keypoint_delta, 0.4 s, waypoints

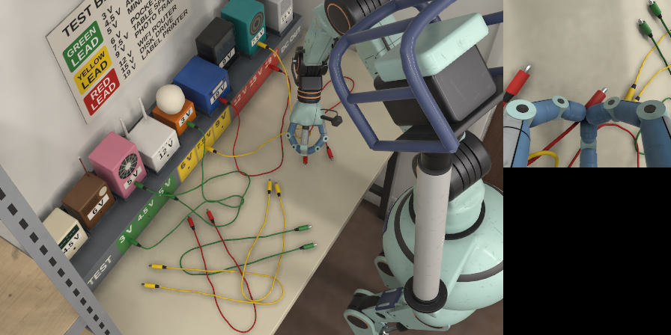R 36 1497 979, -9 82 -56, -92 -28 -27, 3, tips 0 -10 132, 7 4 130, -7 6 133. Base. Camera 1541, -6 84 53, 100 7 0

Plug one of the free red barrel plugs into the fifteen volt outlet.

R518449533441494507448496524t500504498i499499499m505495496 B500500500
